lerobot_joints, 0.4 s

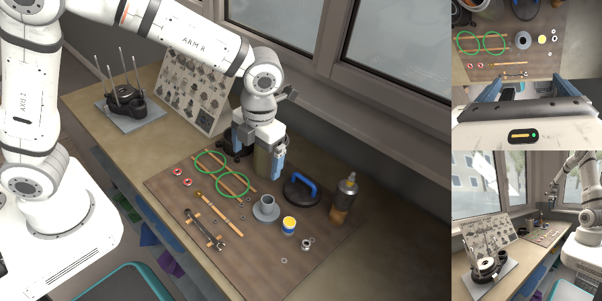R joints 39 16 104 0 59 -39, 441 -306 295, 1 -1 -100, 0 -100 1, 110. Torso joints 530. Base. Camera 45 -650 809, 49 55 -68, 74 -67 -1
{"j1.pos": 38.8, "j2.pos": 16.3, "j3.pos": 104.1, "j4.pos": 0.0, "j5.pos": 59.1, "j6.pos": -38.8, "grip.pos": 100, "t1.pos": 529.6, "forward.pos": 0.0, "left.pos": 0.0, "turn_left.pos": 0.0}

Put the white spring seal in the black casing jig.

{"j1.pos": 41.7, "j2.pos": 28.3, "j3.pos": 96.5, "j4.pos": 0.0, "j5.pos": 54.8, "j6.pos": -41.7, "grip.pos": 53, "t1.pos": 529.5, "forward.pos": 0.3, "left.pos": 0.0, "turn_left.pos": 0.0}
